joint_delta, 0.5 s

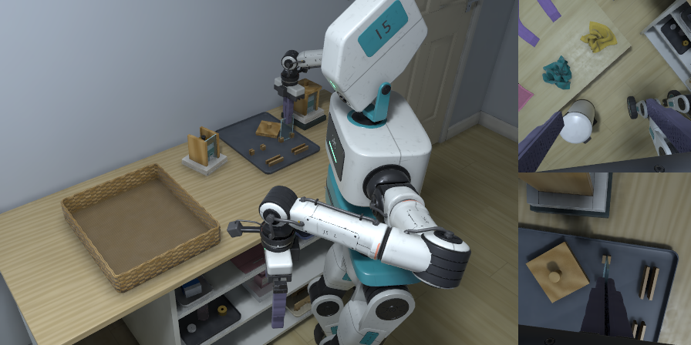R joints 80 120 -95 99 -87 76 -55, 177 -646 97, 0 0 -100, -55 83 0, 2. L joints -3 112 17 115 115 -93 29, 345 397 292, 0 0 -100, 0 -100 0, 128. Torso joints 384. Base. Camera 452 1139 1196, -7 -79 -60, -100 8 2

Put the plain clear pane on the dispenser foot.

R495505533506506528502498 B500500500
